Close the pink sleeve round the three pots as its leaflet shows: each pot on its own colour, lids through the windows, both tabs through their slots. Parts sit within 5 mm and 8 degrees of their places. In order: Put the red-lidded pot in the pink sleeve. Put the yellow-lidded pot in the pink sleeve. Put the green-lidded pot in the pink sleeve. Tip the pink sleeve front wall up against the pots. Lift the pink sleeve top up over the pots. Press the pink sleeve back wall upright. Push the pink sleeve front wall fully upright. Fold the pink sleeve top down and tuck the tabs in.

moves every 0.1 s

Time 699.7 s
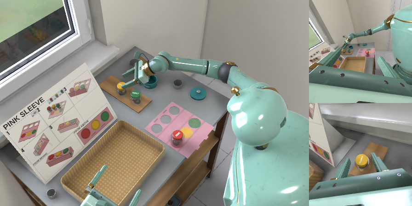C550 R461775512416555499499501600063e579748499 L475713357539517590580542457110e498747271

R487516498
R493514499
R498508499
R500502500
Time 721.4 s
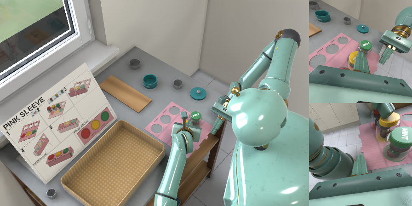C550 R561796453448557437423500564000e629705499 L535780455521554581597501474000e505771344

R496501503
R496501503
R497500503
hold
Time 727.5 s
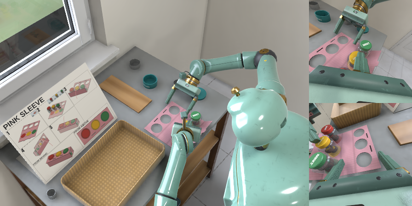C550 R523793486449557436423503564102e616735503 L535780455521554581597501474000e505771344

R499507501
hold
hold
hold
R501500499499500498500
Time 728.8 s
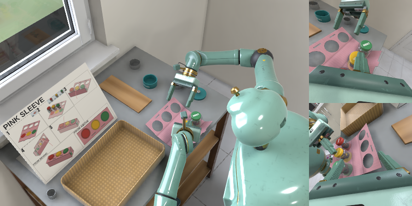C550 R525780484462554425428533561103e613734504 L535780455521554581597501474000e505771344

R515473487
R518476485
R520478484498500499500
R521480484
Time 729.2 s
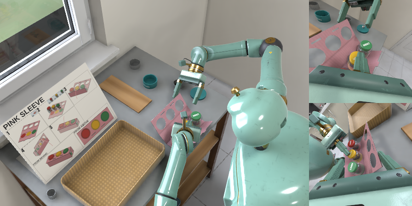C550 R532769478463554424428535560102e619717504 L535780455521554581597501474000e505771344

R521482484
R522486483
R523489482
R521493484
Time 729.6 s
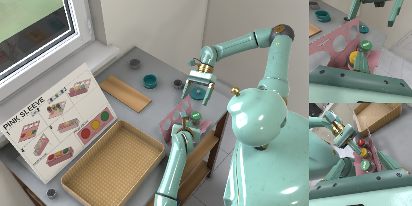C550 R541763471463554424428535560102e623699500 L535780455521554581597501474000e505771344

R517496487
R510498493
R503500499
R497502508
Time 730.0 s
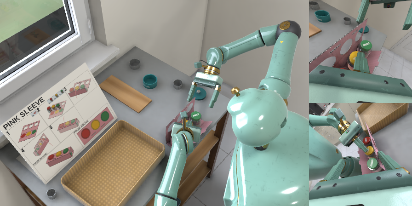C550 R545762467463554424428535560102e626694498 L535780455521554581597501474000e505771344

R494505518500500500503
R492512530
R491519537499500499503
R493528537498500497500
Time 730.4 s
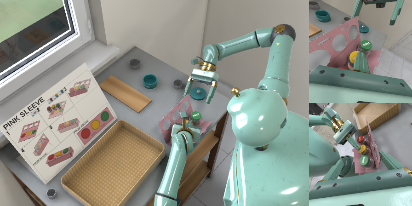C550 R542766478463553424428536560108e623702501 L535780455521554581597501474000e505771344

R494534529497500495500
R497536515495500493500
R500534504494500491500
R501528497495500492500
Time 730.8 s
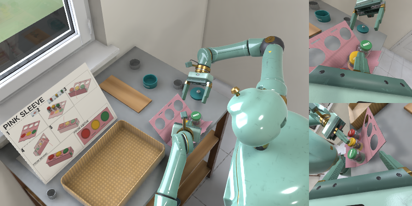C550 R542780485468551420432547556108e619720504 L535780455521554581597501474000e505771344

R501519496496500495500
R501510497
hold
hold
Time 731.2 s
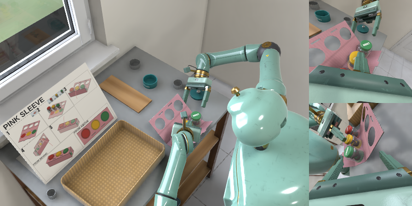C550 R542785483470549418434551555108e618725504 L535780455521554581597501474000e505771344

hold
R496501490500501500500
R493501479
R493499476500501500500
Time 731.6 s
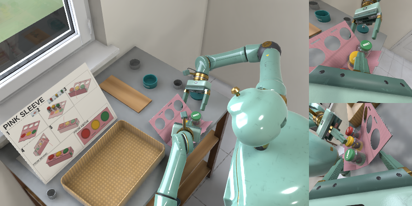C550 R540785478470549418434551555108e618725504 L535780455521554581597501474000e505771344

R495498479
R500495484
R505493488502500502500
R509493491505500506500
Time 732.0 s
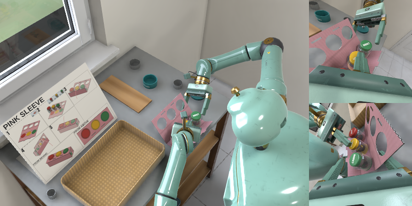C550 R540783472469550419434550556108e619720504 L535780455521554581597501474000e505771344

R511496491507500510500
R511499491509500512500
R510501492511500513500
R509504494512500514500
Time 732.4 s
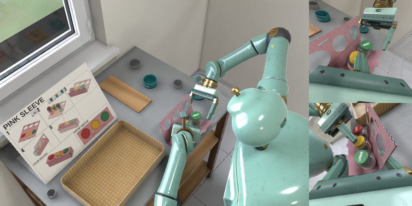C550 R545782467459555428427527562108e621706502 L535780455521554581597501474000e505771344

R508506494512500515500
R507507495512500514500
R505509496511500513500
R503512497507500508500
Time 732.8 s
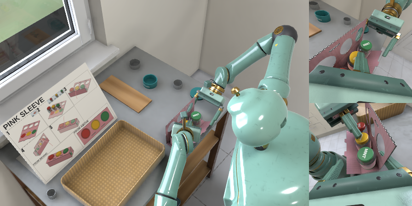C550 R548786465447557437424501565108e625701500 L535780455521554581597501474000e505771344

R501515498502500503500
R500517499
R500519499
R500517500
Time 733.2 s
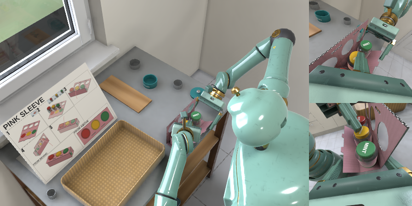C550 R548792465446557438424499565108e625706501 L535780455521554581597501474000e505771344

R499512501
R497504503
R493496505500500499488
R492496506
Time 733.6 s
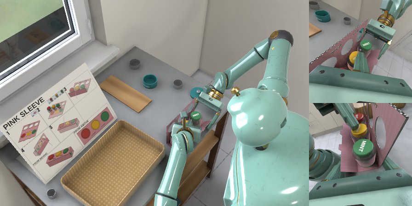C550 R547793466447557438424501565097e624708502 L535780455521554581597501474000e505771344

R491500507500500500490
R493505505500500501483
R496507503
R498506502500500500476
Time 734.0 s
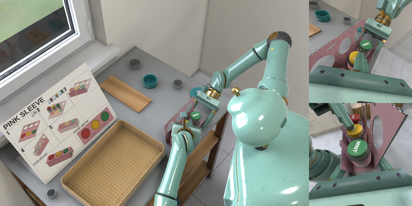C550 R544794468446557438424500565067e623710502 L535780455521554581597501474000e505771344

hold
hold
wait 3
L500505498495501500500
L501494496495503500500
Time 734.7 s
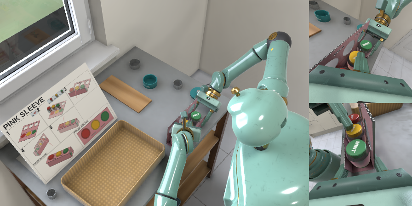C550 R544794468446557438424499565062e623711502 L535780455522555581596500474000e505770344

L504479500
L506464505499502501500
L506461514e497478524
L504464523e498471529
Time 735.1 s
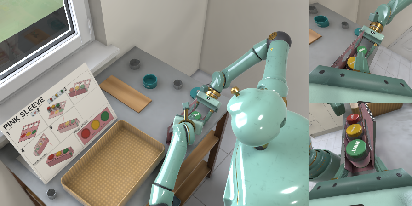C550 R544794468446557438424500565062e623711502 L537768457524557578596500471000e502763350

L497475534e498467531
L490489540e500467529
L488502536e505480522
L490510526
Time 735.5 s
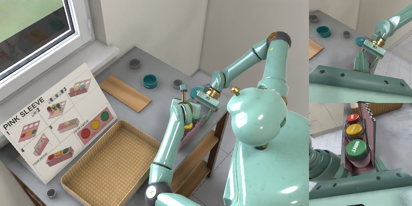C550 R544794468446557438424500565062e623711502 L534762472524558578596500470000e502750362

L496515513
L502515501
L511510491
L517505485
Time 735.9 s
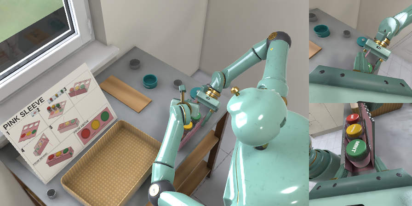C550 R544794468446557438424500565062e623711502 L535767474524557578596500471000e504753363

L521505482
L523508482
L522512483
L522516483
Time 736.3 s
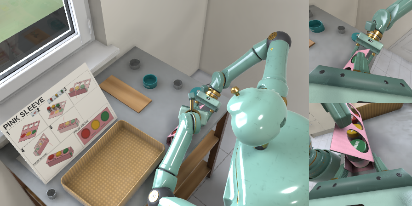C550 R544794468446557438424499565062e623711502 L543770467523557579596501471000e504757359

L519517485
L517518487
L513517490
L509515492
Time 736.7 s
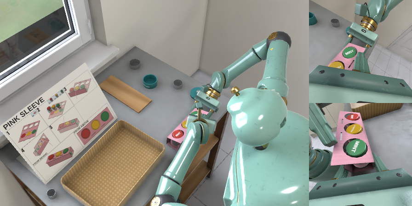C550 R544794468447557438424499565062e623711502 L550777461523557579596501471000e506763355

L505510496
hold
hold
hold
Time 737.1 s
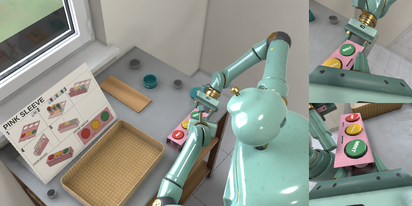C550 R544794468447557438424499565062e623711502 L551779460523557579596501471000e507765354

R500502500500500499509 L499501502
L498501503
R500502500500500499509 L497502503
L497503503
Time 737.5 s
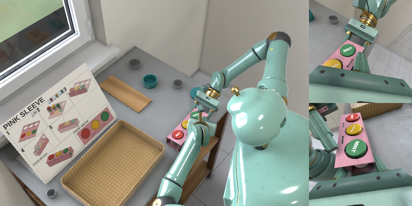C550 R544794468447557437424500565063e623711502 L551780461524557578596500471000e507765355

R500502500500500500509 L498505502
L499506501500500500500
R500502499500500500509 L499507501
L499507501500500500500
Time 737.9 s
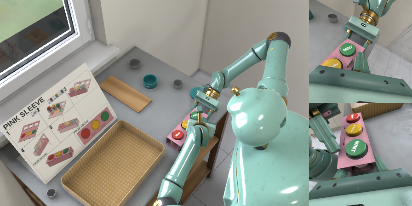C550 R544795468447557437424500565064e623711503 L551782461524557578595500470000e507766354

L499507501
L499508501
L499507501
hold
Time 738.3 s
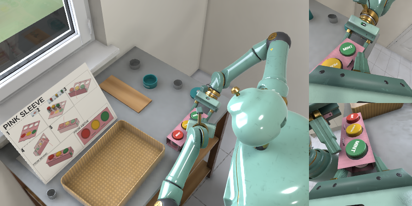C550 R544795468447557438424499565064e623711503 L551783461525556579595500470000e508766354

hold
R501501500500500499504 L499497501
R501501500500500499521 L498488500498500500510
L498477497499500500507
R501500500 L498473490500500500512
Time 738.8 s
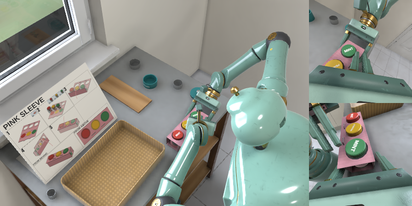C550 R544795468447557437424500565084e623711503 L550778461525557578595500470004e506764355

R506496505 L494473479
R511492512 L490476469500500500536
R514488517 L489477463
R516486519 L489479462500500500540
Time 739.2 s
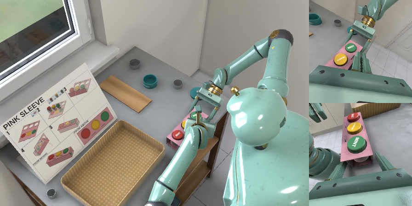C550 R548792473447558438424500565085e625706501 L547767449524557578596500471004e498760348

R516480519 L490480465500500500540
R515474518 L491483469499500500529
R513470516 L494487477
R512472513 L496492485
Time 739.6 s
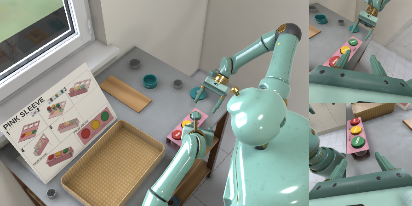C550 R554782480447558438424500565085e628696497 L543760437524557578596500471060e492756339

R509478510 L498496493500501500500
R506484507
R503492503
hold
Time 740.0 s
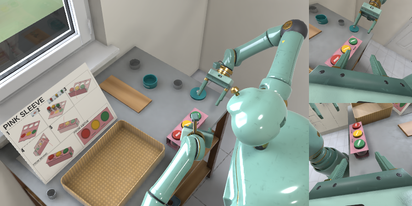C550 R557775484447558438424500565085e630691495 L542759435524557578595500470060e491756337

hold
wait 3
R501499499
hold
hold
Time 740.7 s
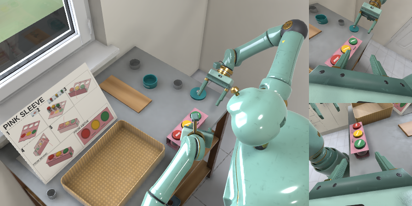C550 R557775483447558437424500564085e630691494 L542759435525557578595500470060e491756337

hold
hold
hold
hold
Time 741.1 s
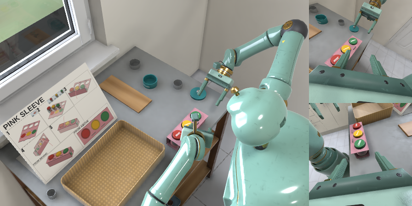C550 R557775483447558437424500564085e630691494 L542759435525557578595500470060e491756337

hold
hold
hold
hold
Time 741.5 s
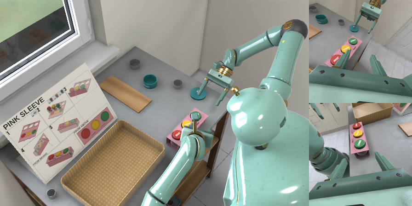C550 R557775483447558437424500564085e630691494 L542759435525557578595500470060e491756337

done
